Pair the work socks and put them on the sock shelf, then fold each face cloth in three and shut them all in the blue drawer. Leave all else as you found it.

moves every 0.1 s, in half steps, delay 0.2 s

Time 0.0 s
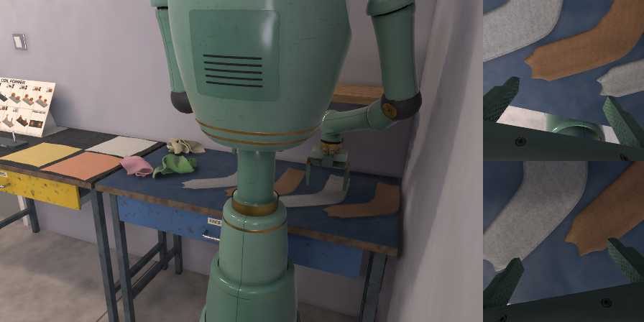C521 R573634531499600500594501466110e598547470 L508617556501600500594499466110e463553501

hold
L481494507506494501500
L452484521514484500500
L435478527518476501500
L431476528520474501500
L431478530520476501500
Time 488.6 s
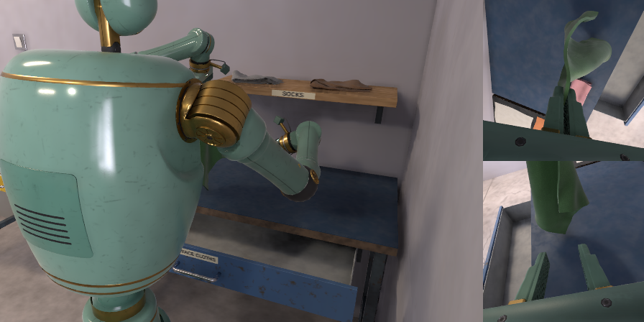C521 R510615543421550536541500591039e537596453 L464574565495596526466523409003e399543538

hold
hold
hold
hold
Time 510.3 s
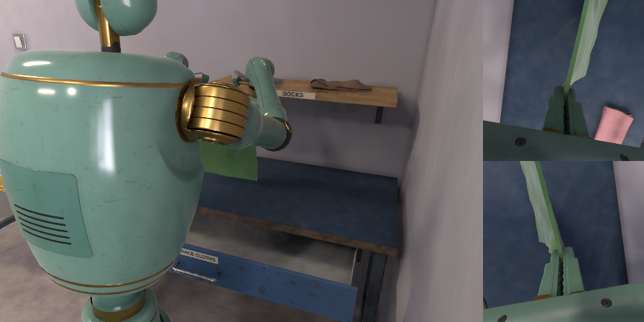C521 R514592567498592540534463587003e523573482 L459591590530592527465537414003e388568536

R500504498
hold
hold
hold
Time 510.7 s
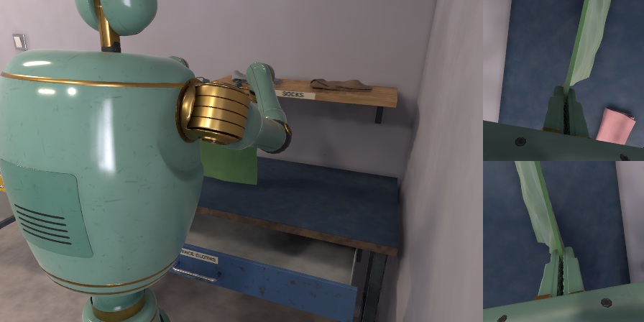C521 R514595568498592540534463587003e523575481 L460594590530591527465537414003e388570536

hold
hold
hold
hold
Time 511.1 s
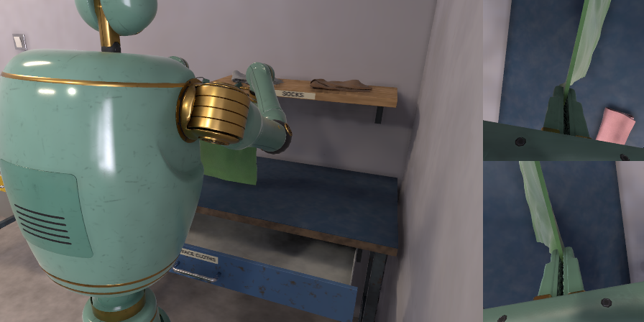C521 R514595568498592540534463587003e523575481 L460594590530591527465537414003e388570536

hold
hold
hold
hold
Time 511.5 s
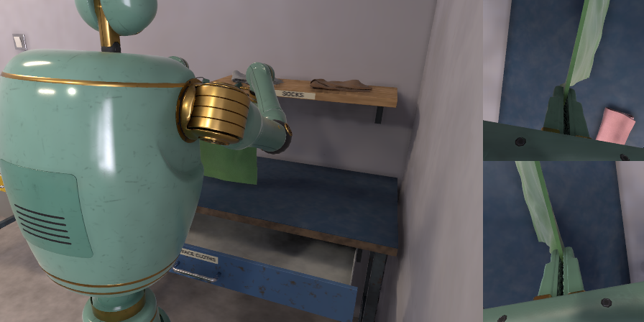C521 R514595568498592540534463587003e523575481 L460594590530591527465537414003e388570536

hold
hold
hold
hold
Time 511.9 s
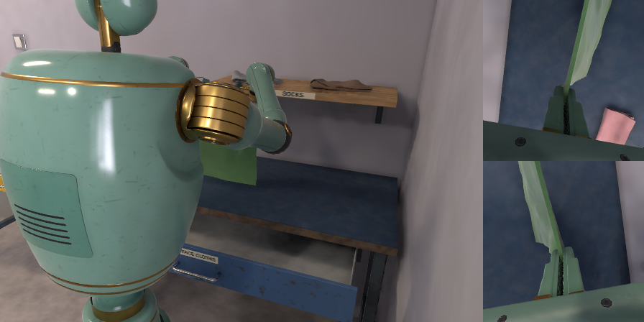C521 R514595568498592540534463587003e523575481 L460594590530591527465537414003e388570536

hold
hold
hold
hold
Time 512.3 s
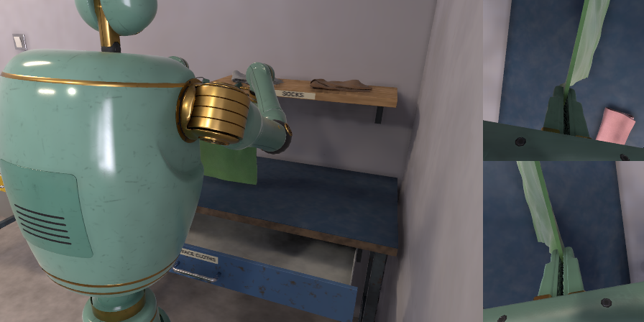C521 R514595568498592540534463587003e523575481 L460594590530591527465537414003e388570536

hold
hold
hold
hold
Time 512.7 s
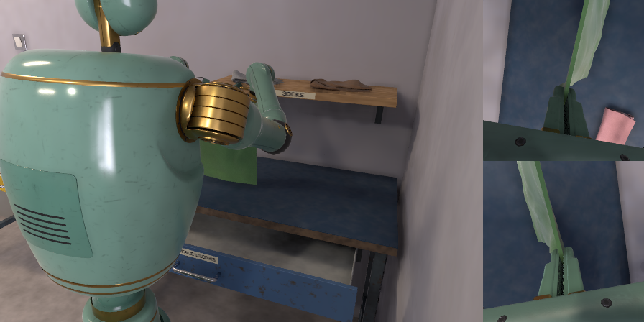C521 R514595568498592540534463587003e523575481 L460594590530591527465537414003e388570536

hold
hold
R497508492498500500500 L497510493
R494518483498502502500 L494522489498500500500
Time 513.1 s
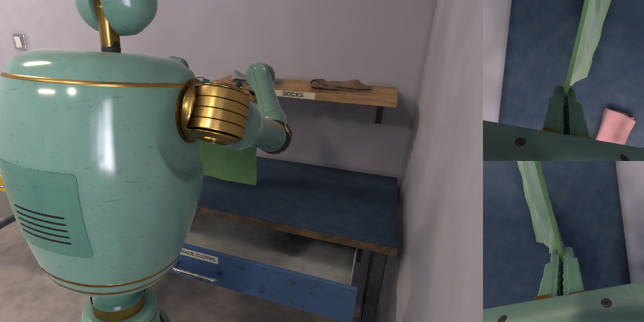C521 R514595568498592540534463587003e523575481 L460594590530591527465537414003e388570536

R493522479 L492526487498500502500
R491522480498500502500 L492524485498500502500
R489524476 L489524478496500501500
R488524470496500501500 L486524472496500501500
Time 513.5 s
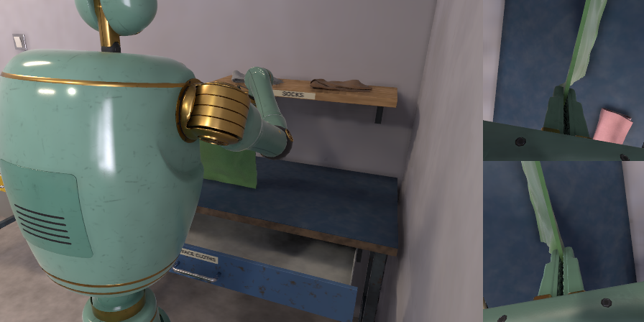C521 R513599565497592539535465587003e523578479 L459599588529592526465536414003e386573535

R489524466494500501500e499530482 L486524468496500501500
R489526466496500501500 L484526467495500503500
R488526468495500503500 L486526468495500503500
R490524468493500503500 L486524468496500501500
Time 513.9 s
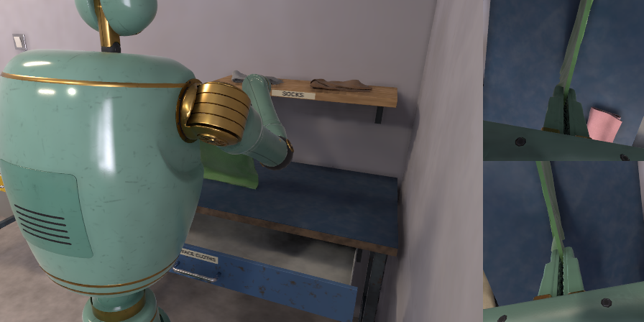C521 R510605558496593536535467588003e524584475 L456604582528593524465533412003e382577534

R488524468 L486524468496500501500
R486524468496500501500 L486526468493500503500
R486524470494500501500 L484526467
R488526470494500501500 L484526467496500501500
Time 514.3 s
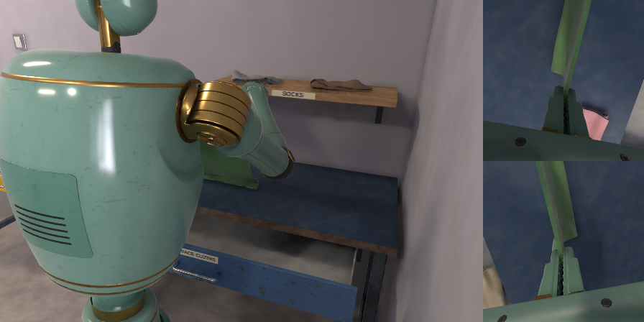C521 R507610552495594534536470588003e524590471 L454610575527594521464530411003e378581532

R488526468494500501500 L484526467493500503500
R490526468493498503500 L486526470493502503500
R490528470493498503500 L488528472493502503500e490518486
R488530470493500503500 L488530472493500503500
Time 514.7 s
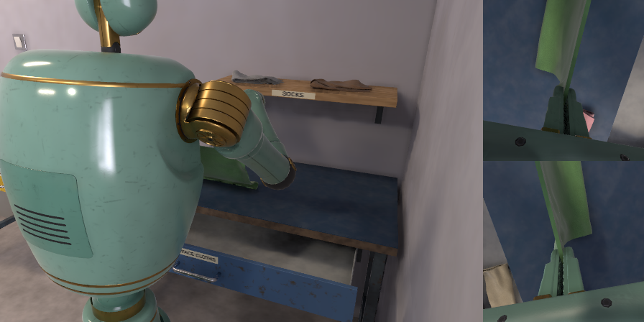C521 R504616545494595529536475590003e525594466 L450616568525595517464526410003e374584530

R488530470493500503500 L488530470493500503500
R488528470493500503500 L490530470493500503500
R488528472493500503500 L488528472493500503500
R488528474493500503500 L488528474493500503500
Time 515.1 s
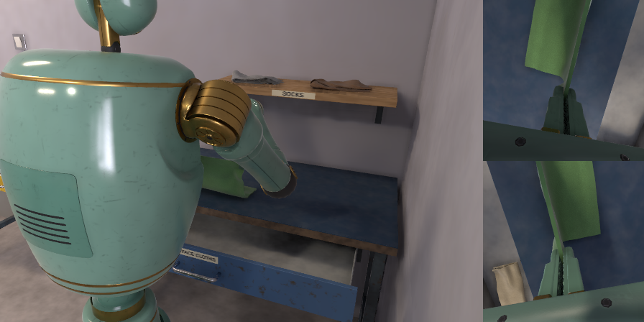C521 R502622539492596526536479591003e525598462 L448622563524596513463522410003e371588527

R488526472494500501500e492518483 L488530472493500503500
R490528470494500501500 L488530472494500501500
R490530470493500503500 L486530470494500501500
R490530470493500503500 L488528470493500503500
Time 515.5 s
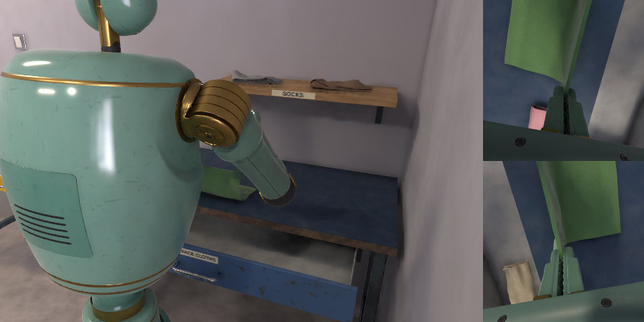C521 R499629533490597521537484592003e525601458 L446630556522597508463516409003e369590525

R490528470493500503500 L486528472493500503500
R490526472494500501500 L486526474493500503500
R493516481496500501500 L490516482
L497504493
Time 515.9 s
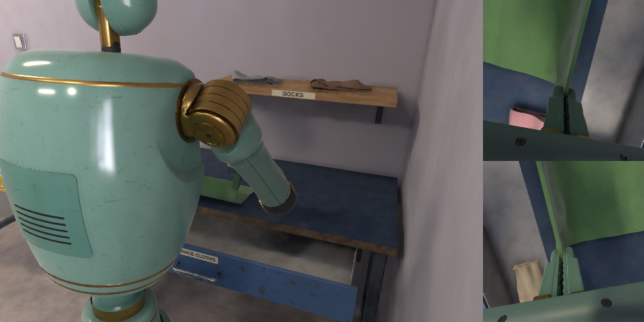C521 R497635527488598517537489592003e525605453 L443635550520598504463512408003e365593522

hold
hold
hold
R500496500
Re503510507 L500496500e501510506
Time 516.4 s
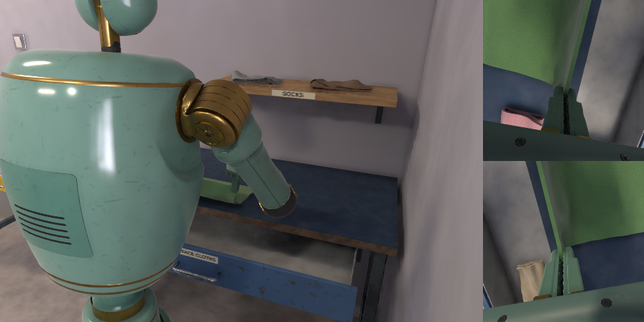C521 R496637525487598515537491592003e524606451 L442638548520598503463510408003e365594521

Re508518511 Le500516512
Re516520514 Le497518518
Re520518517 Le497516520
Re521520519 L498498500e499520522
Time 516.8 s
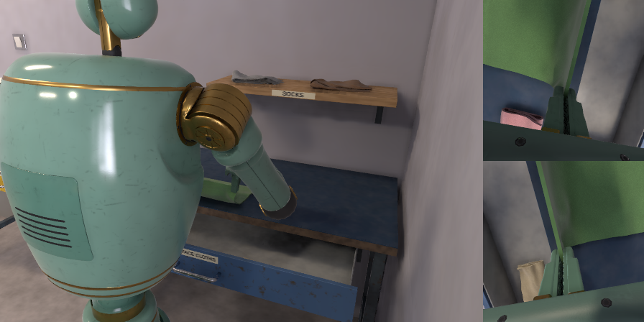C521 R496637525487598515537491592003e525608452 L442637548520598503463510408003e365596522

Re523520522 Le499520524
Re527518522 Le498518526
Re527514522 Le499516524
R500498498e523510520 Le501514522
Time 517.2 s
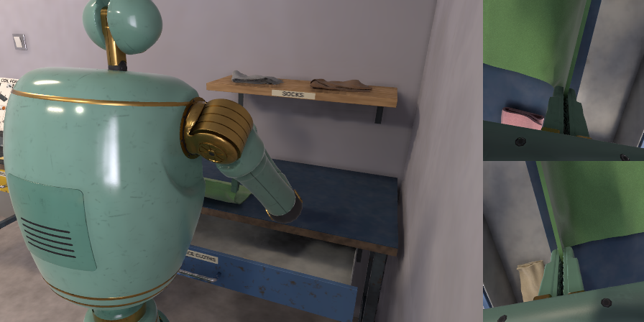C521 R496637525488598515537490592003e530613456 L442637548520598503463510408003e364601527

R500498498e520508517 L500500500e501512518
R500500498e514506512 Le500508512
R500500500e509502507 L498500500
hold
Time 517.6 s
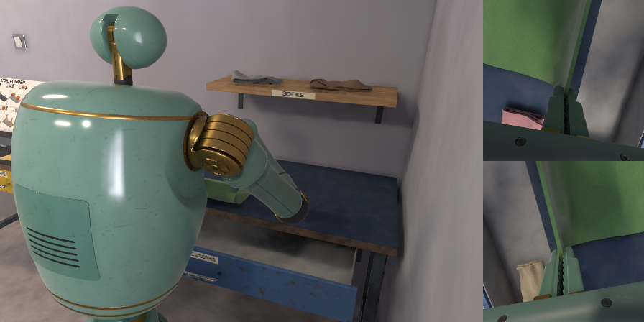C521 R496637525488598515537490592003e535616460 L442637548520598503463510408003e364604531

hold
hold
hold
R507502509494500501500 L506502511494500501500
R511502520489500505500 L513502522489500505500
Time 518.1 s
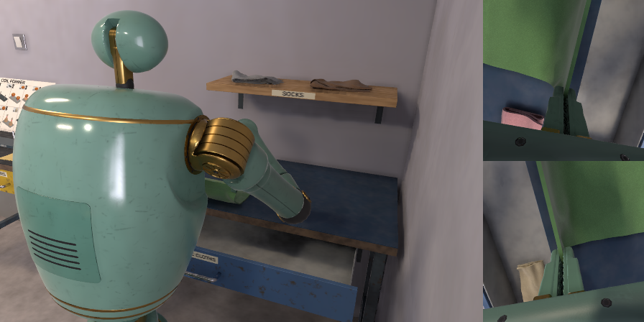C521 R496637525487598515537491592003e536616461 L442637548520598503463510408003e364604532

R512502528487500504500 L514502528487500506500
R512502528487500504500e506470529 L514502528487500504500
R512500528487500504500 L514500526487500504500
R514500528489500506500 L514502526487498504500
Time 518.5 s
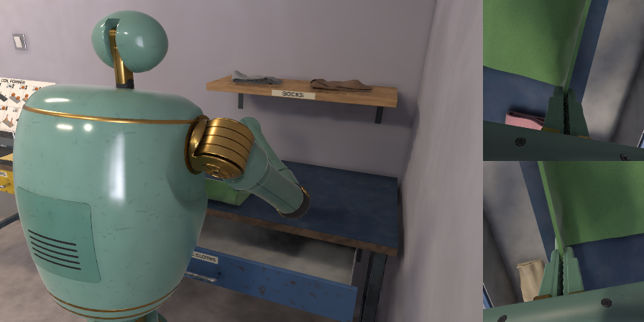C521 R498638529485599508537498593003e535613465 L445638552517598496463503407003e368603534

R511508524487500506500 L513508524487500506500
R508512517485500506500 L509512522487500506500
R506512515485500506500 L505512519485500506500
R506512517485500506500 L506512517485500506500
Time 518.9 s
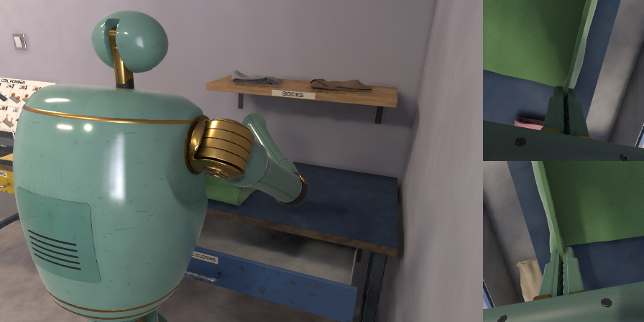C521 R501639535481598498537509592003e535608471 L448639558513598486463491408003e376600537

R508512517487500504500 L508512517487500506500
R506512517487500506500 L506514517487500506500
R506514513487500506500 L504514515487500504500
R505518509489500505500 L505518509489500505500
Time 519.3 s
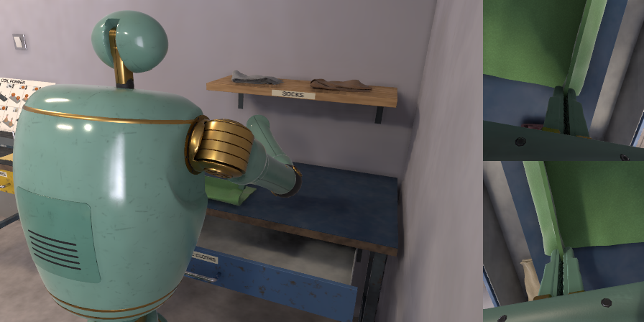C521 R502642538477596487536521591003e531604477 L449642562508596474463479409003e384598538

R503520507490500503500 L503520507489500505500
R503520505490500503500 L501518506489500505500
R503518507490500503500 L501518506491498505500
R503516507492500503500 L501518504491500505500
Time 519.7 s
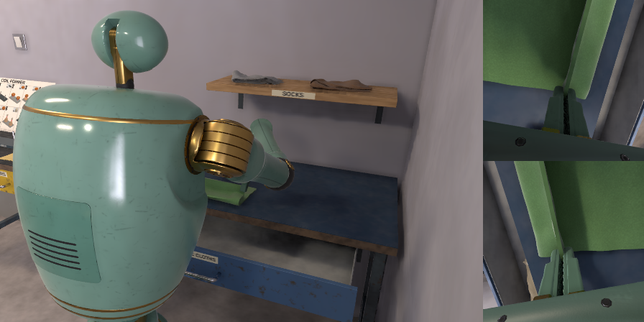C521 R503646541473593477535532588003e526602482 L450647565505593465464469412003e391597538

R502510502493500503500 L500512502493500503500
hold
hold
hold
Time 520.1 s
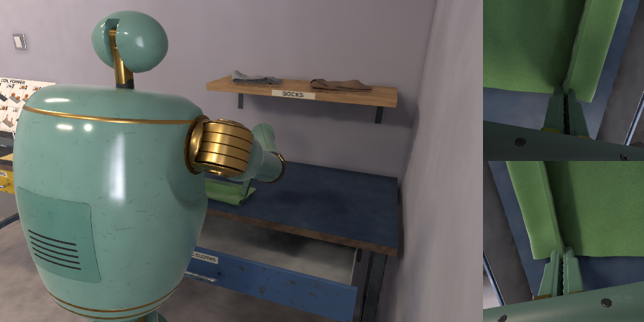C521 R504649542470591471534539586003e521599486 L450650566502591458466461414003e398595537

R500500500500500500525 L500498500500500500525
hold
R498500498
R498500498502502498500 L498498500
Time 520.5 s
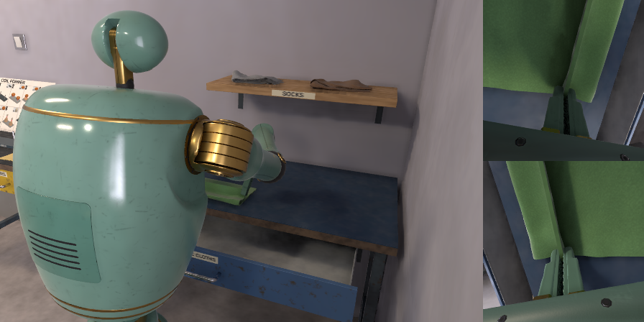C521 R504649542470591471534539586015e521599486 L450650566502591459466462414005e398595537

R500500498
R502498500 L500498502
R503492507502498498500 L503490508504502499500
R506484515505498497500 L506482515506502499500
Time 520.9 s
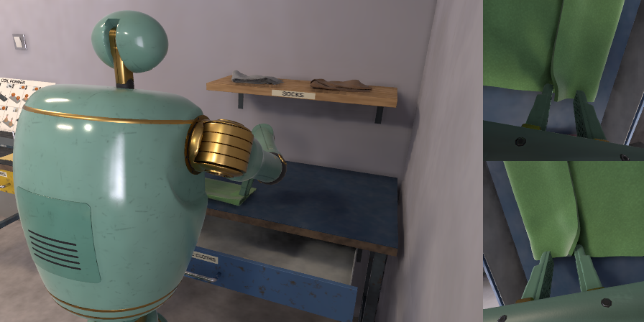C521 R504649542470591472535538586028e522599485 L450650566502591458466462414028e398595537

R507480519505500497500 L506478517506500499500
R505480519505500497500 L508480517506500499500
R507480519505500497500 L510480518506500499500
R507482519507500495517 L510482518508500499517
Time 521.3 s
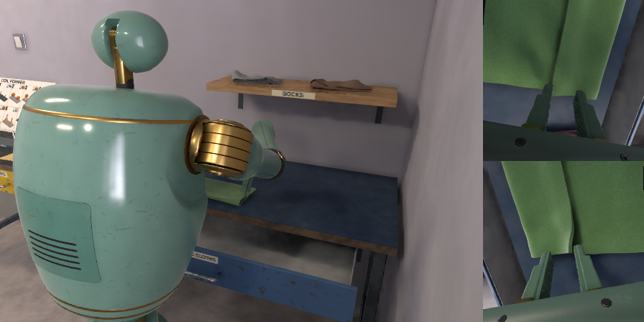C521 R505647545472592474535535587028e521597487 L451647569503592462465465413028e399593538

R507488521511498492500 L512490518512502500500
R507496521514498488500 L515496520518502499500
R507500523516498488500 L517498521520500499500
R509500523516500488500 L517500523520500499500
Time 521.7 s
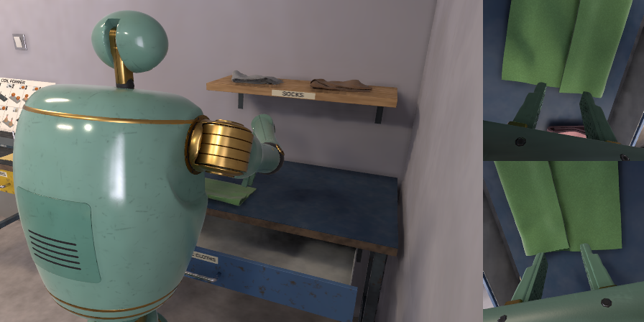C521 R507643550476595479536529589045e520593489 L454644573503595468464471411045e402590539

R509498523516500486500 L517500523521502497500
R507498523516498488500 L518500519521502497500
R506504517513498492505 L512506514516500498505
R503512510509500493500 L509510509510500497500
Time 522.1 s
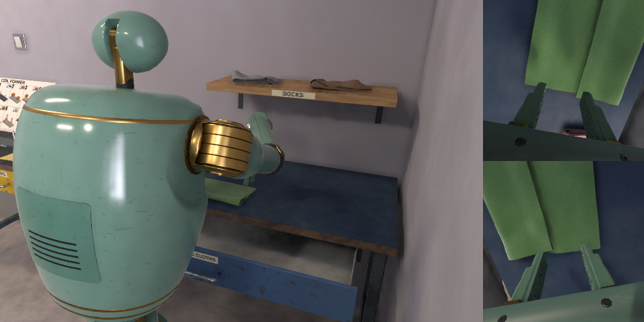C521 R509644555486599490537515592045e520594489 L458644579504598482463485408045e402590538

R503514507507500495497 L507514507508500497500
R501514506507500495500 L505514505508500499497
R501514506507500495500 L503514505508500499500
R501512504507500497500 L505512505506500499500
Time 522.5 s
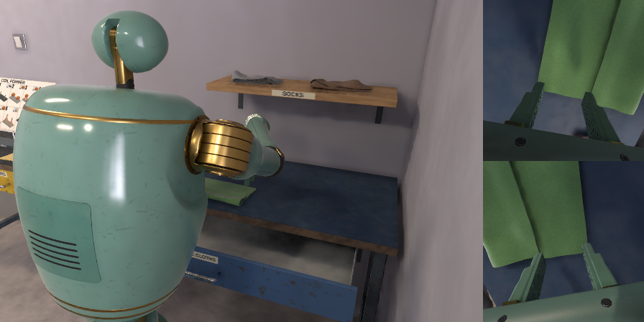C521 R510646558491600497537506593047e520596488 L460646582505600492462495407050e402592538

R502506502504500499500 L503506505504500499500
L502500500
hold
hold
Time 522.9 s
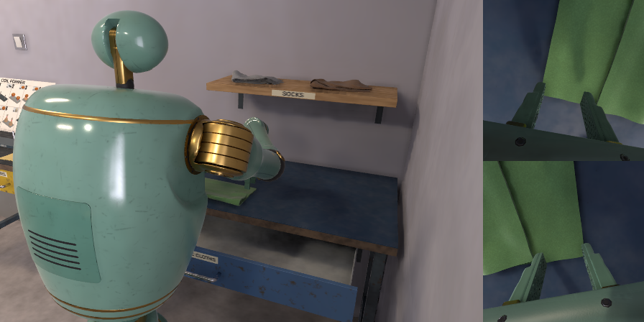C521 R510649560494600502537501593047e521598487 L461649583506600496462499407047e402593537

R498506498 L498508498
R498514498 L498514498
R499516496 L500516500
R499514496 L500516498
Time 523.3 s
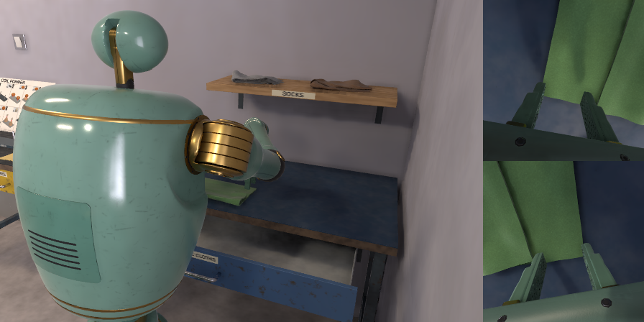C521 R510649560494600502537501593047e521598487 L461649583506600497462499407047e402594537

R498510498 L500510498
R498502498
hold
hold
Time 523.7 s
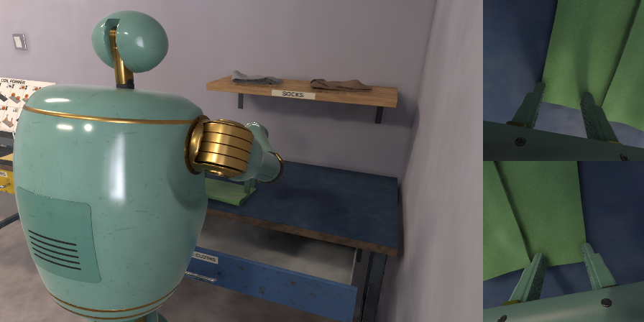C521 R510653559494600502537501593047e520599486 L461653583506600497463499407047e403595536

R500500500
R500502500 L500502500
R498504500 L500506498
R498506500 L500506498
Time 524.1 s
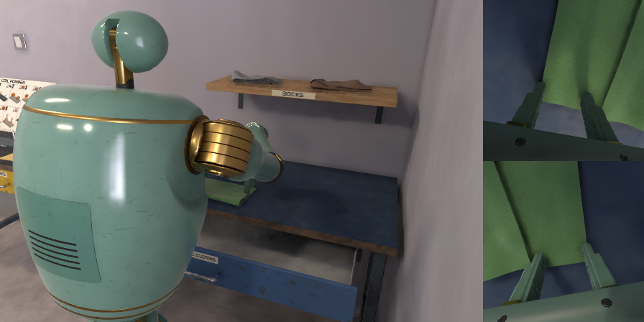C521 R510653559494600502537501593047e520599486 L461653583506600497463499407047e403595536

R500506500 L500506498
R500506500 L500506498
L500508500
R498506500
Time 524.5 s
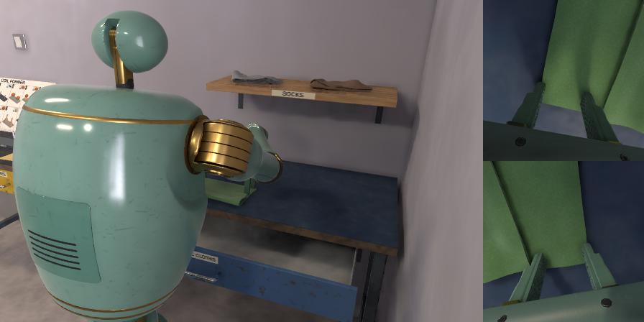C521 R510654559494600502537501593047e520599486 L461654583506600497462499407047e403595536

hold
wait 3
R500506500502500500493 L500506498500500500493
hold
hold
